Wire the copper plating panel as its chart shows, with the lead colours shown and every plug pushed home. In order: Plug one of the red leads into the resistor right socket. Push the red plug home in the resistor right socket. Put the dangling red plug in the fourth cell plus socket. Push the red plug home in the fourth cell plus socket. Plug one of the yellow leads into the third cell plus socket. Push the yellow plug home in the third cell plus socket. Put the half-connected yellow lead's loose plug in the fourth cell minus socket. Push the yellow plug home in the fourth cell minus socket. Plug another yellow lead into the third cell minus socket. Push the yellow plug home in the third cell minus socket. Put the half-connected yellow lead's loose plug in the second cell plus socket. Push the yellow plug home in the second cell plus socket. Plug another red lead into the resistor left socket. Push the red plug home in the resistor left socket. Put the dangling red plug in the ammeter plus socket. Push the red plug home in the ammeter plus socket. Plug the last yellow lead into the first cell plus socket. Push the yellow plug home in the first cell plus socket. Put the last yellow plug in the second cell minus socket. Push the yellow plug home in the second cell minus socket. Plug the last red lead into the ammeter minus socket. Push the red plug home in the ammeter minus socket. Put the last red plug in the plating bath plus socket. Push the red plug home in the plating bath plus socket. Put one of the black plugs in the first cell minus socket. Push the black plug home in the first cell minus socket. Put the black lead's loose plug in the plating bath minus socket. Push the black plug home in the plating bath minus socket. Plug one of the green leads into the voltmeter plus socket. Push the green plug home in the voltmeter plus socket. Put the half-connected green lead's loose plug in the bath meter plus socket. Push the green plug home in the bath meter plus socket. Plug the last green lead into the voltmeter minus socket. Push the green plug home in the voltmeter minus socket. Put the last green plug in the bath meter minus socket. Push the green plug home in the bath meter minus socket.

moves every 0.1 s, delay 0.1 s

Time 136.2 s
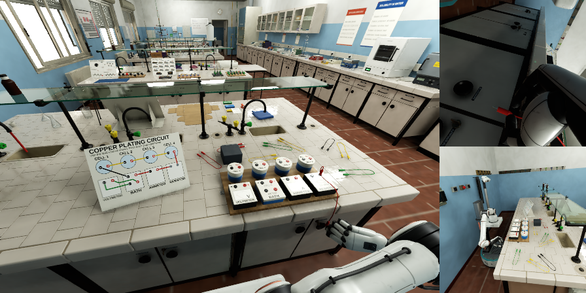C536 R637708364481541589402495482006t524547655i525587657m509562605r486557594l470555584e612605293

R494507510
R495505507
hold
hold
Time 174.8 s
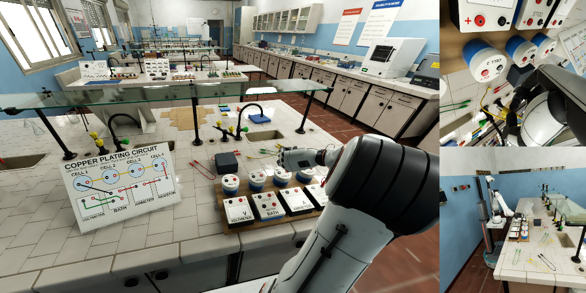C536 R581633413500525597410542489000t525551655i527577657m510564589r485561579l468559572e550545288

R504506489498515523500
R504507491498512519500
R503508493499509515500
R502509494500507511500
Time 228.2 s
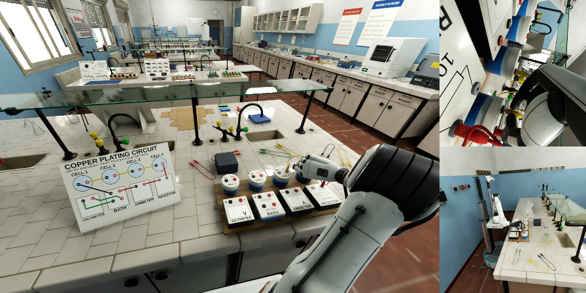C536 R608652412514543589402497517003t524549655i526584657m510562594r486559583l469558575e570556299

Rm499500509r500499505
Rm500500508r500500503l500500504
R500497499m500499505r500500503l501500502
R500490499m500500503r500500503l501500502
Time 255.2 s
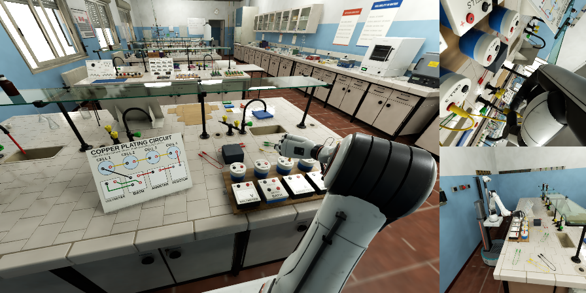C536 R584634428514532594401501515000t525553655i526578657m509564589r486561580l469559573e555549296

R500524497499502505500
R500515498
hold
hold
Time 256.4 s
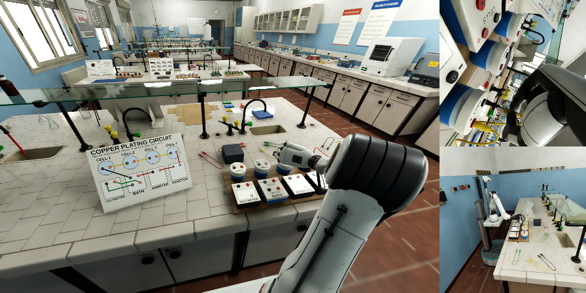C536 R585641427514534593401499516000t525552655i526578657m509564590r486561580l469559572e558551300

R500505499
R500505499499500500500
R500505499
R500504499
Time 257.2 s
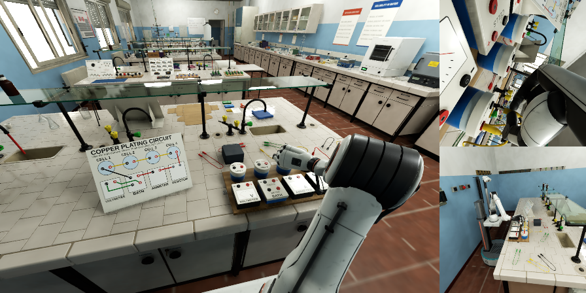C536 R585647427514535593401499516000t525552655i526578657m509564590r486561580l469559572e559553302

R499505499
R499504499
R499503499
R500502499
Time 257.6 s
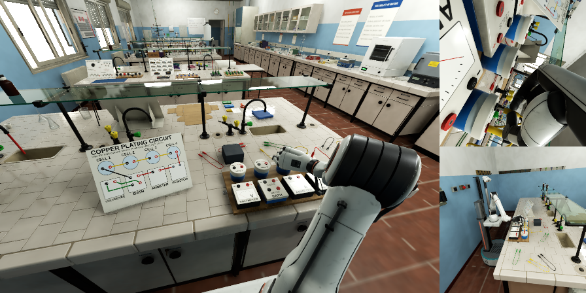C536 R585648427514535593401499516000t525552655i526578657m509564590r486561580l469559572e560554303

R500502499
R500501499
R499502499
R499502499
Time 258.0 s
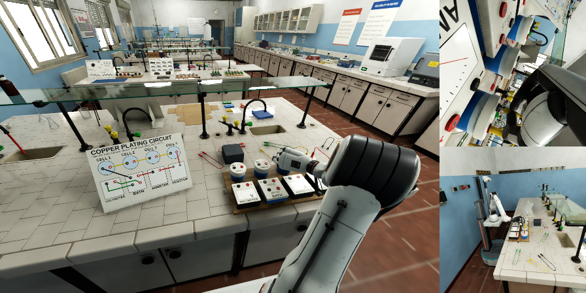C536 R585649427514535593401499516000t525552655i526579657m509564590r486561580l469559572e560554303

R500502499t501505497i500496498r499500500l500500501
Rt502506497i501495498
Rt502507497i501494497m500500499
Ri501493497l501500500
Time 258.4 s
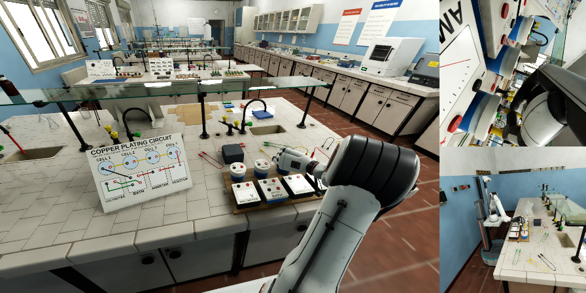C536 R585650427514535593401499516000t525553654i526579657m509564590r485561580l468559573e561554304

R499501500t501508496i501492496
Ri502491495
R499501499t501509496
R500502499
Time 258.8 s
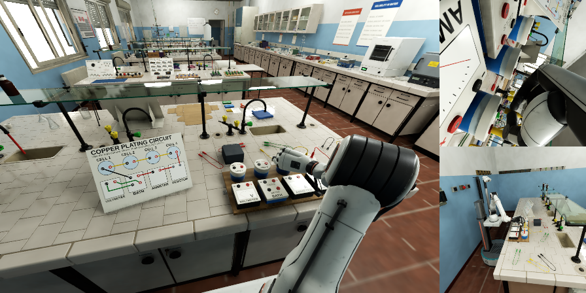C536 R585650427514535593401499516000t525553654i526579657m509564589r485561580l469559573e561554304

R500504499
R500506500
R500507499
R500506500
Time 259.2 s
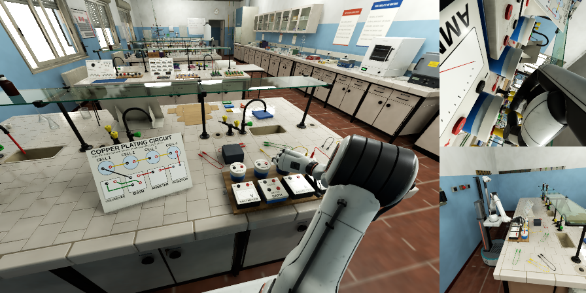C536 R585651427514535593401499516000t524553654i526579657m509564589r485561580l469559573e561555304

hold
R499503499
hold
hold
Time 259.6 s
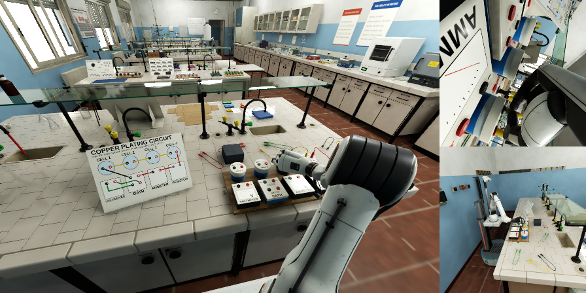C536 R585652427514535593401499516000t523553654i526579657m509564589r485561580l469559573e561555305

hold
hold
hold
hold
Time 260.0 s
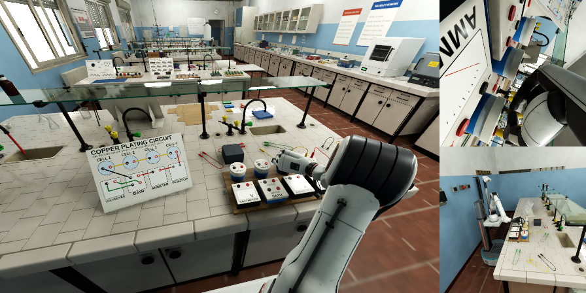C536 R585652427514535593401499516000t523553654i526579657m509564589r485561580l469559573e561555305

hold
Rt502508497
R500501499t501503498i501496498
R500500499t500499500i500501500l500500501
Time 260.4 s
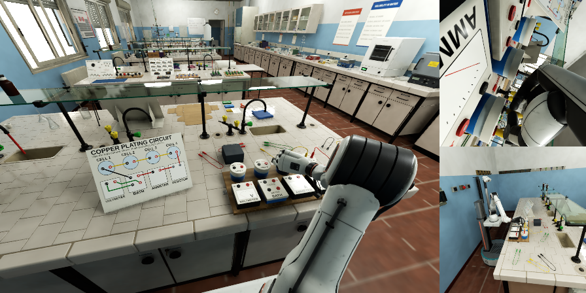C536 R585652427514535593401499516000t523553654i527579657m509564589r485561580l469559573e561555305

R500498499l500500501
R500490499t500498500i499502500l501500500
R499482499t500497500i500503500l501500500
R499478499t500497500i500503500
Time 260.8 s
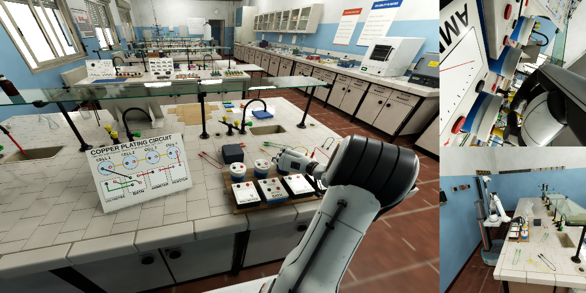C536 R585649427514535593401499516000t523551654i526581657m509564589r485561580l469559573e560553303

R499480499i500504500m500499505r500498503l500499502
R500487499t501500500i499502500m500498510r500499505l502496505
Rm500497511r500499505l502496505
Rm499500509r501496506l502497505
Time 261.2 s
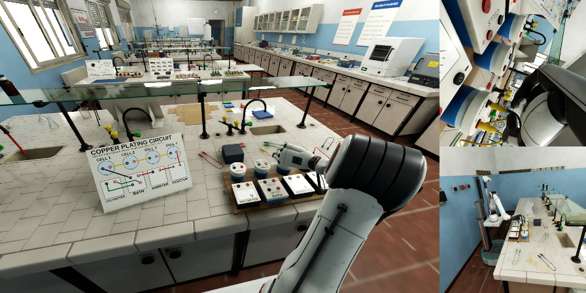C536 R585643427514535593401499516002t524549654i525584657m509561599r485559585l470555577e558552300

Rm500500503r501497506l501500502
Rm500500503r500498505l501500502
Rm500500503r500500503l500500503
Rr500500502
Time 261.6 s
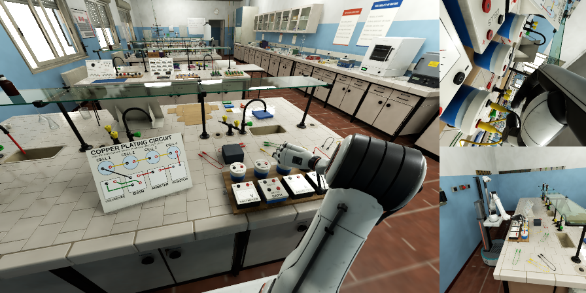C536 R585643427514535593401499516002t524549654i525584657m509561604r486556591l470555581e558552300

R499500500r500501502l500500502
Rm500501501l501501502
Rr500501501
Rl500501501
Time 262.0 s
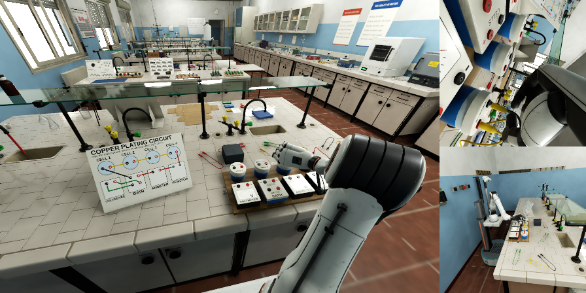C536 R585643427514535593401499516002t524549654i525584657m509562605r486557594l470556584e558552301

hold
Rt500505500i500494499
R500499498
Ri501495500
Rt500503500i500495500
R499500499t500503500i501495500
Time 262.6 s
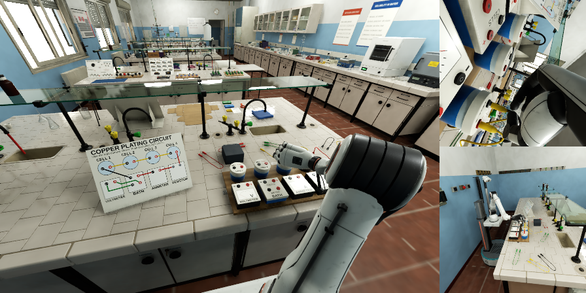C536 R585643427514535593401499516000t524555654i526578657m509562605r486557594l470556584e558552301

R500502499t500503500
R500504499t500504500
R500504499t500501499i500498499
R499504499t500501499i500497499m500500497r500500497l501500498
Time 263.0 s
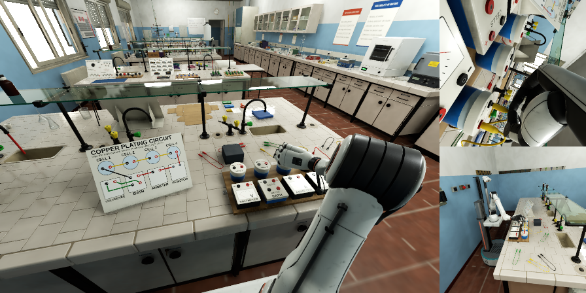C536 R585644427514535593401499516000t524557655i527576657m509562605r486557594l470556584e559552301

R499506499m500499495r500500496l501501496
R499508499r500500496
R500510499m500500496r500501496l500501497
R500511500m500501497l500500498
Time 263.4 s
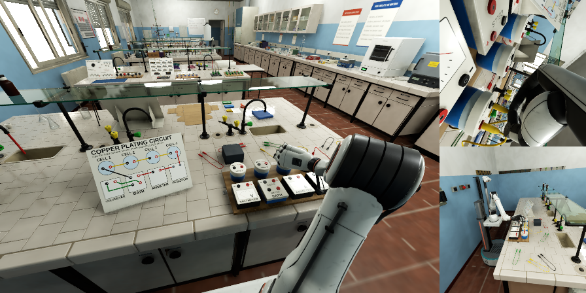C536 R586645427514534593401499516000t524557654i526575657m509561601r486557589l470557580e559553302

R500511500m500501497r499501498l500500498
R500512499t501503498i501496498
R500514499t501506497i501493497m500500498r500501498
R500516499t502508496i502491495m500500496r500501496l500501497
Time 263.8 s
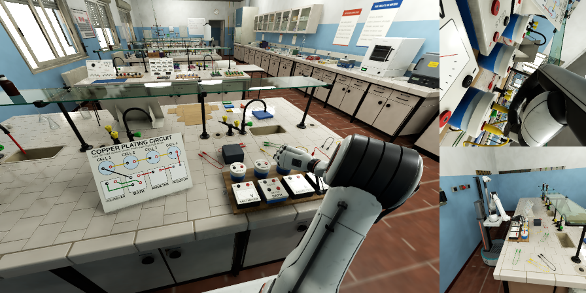C536 R586646427514534593401498516000t524557654i526575656m509562597r486558587l469557578e560553303

R500500501500500500500m500500496l501501497
Rm500500496r500501496l501501497
Rt501508496m500501496r500501497l500501497
R500501499r499501497
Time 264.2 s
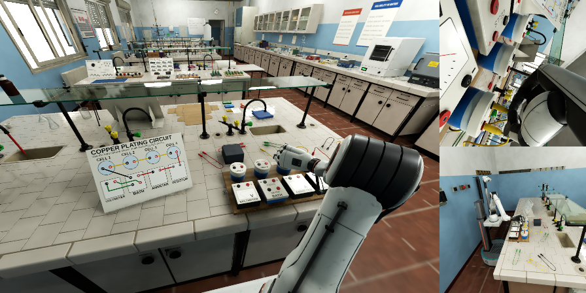C536 R586646427514534593401498516000t525557654i527574656m510562592r486559582l470558575e560553302

Rm500501498r499502498l500501498
hold
R500500499r500501499
R500499499
Rm500500499
hold
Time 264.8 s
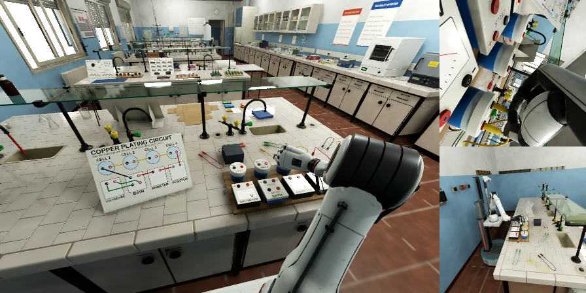C536 R586646427514534593401498516000t524557654i527574656m510564589r486561579l469559572e560553302

hold
Rt501506496i501493496m500500501r500500501l500500501
Rt501500498i500501498m499499507r500497504l500500504
Rt500492500i498509500m499497511r500499507l501497509
Rt500490501i498512501m500499509r500498508l501497509
Rm500500504r500499505l501498506
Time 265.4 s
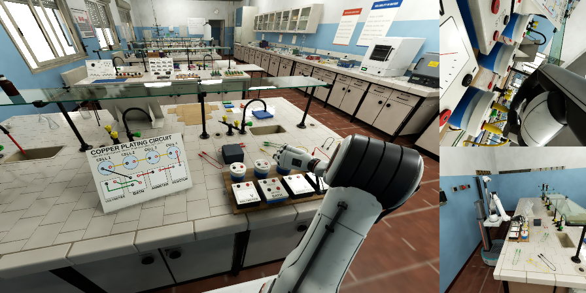C536 R586646427515534593401498516000t525551654i526583656m509561599r486559587l469556580e560553302

Rm500500503r500500503l501499504
Rm500500503r500500503
Rm500500503r500500503
R499498496m500500503
